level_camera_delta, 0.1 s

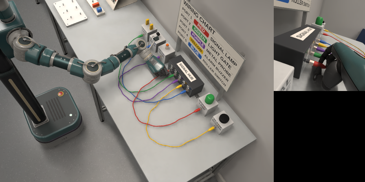R 170 1275 886, 53 84 -11, 42 -37 -83, 2, tips 18 34 106, 18 58 107, 7 45 63, -10 43 56, -22 42 51. Base. Camera 1300, 0 86 52, 100 0 0

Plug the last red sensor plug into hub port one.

R503500502500500500498t501507497i502493496m500499501r500499500l501499500
